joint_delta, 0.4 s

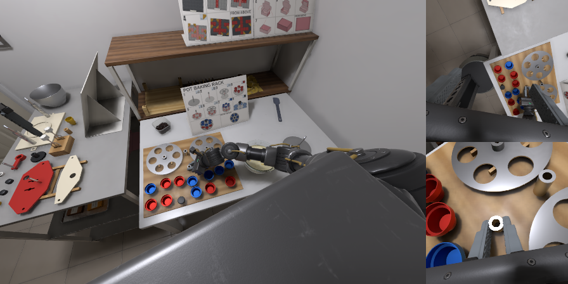R joints 26 29 -58 94 -31 -33 46, 491 -73 779, 40 52 -75, 80 -60 0, 19. L joints 146 35 -132 115 -68 37 -154, 460 301 1242, 0 0 -100, 72 -69 0, 110. Torso joints 825. Base. Head -26 54. Camera 116 -32 1511, 53 -25 -81, -43 -90 0

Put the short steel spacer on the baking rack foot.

R552529526619369444650481 L498501500502501497501500 T502 B500500500
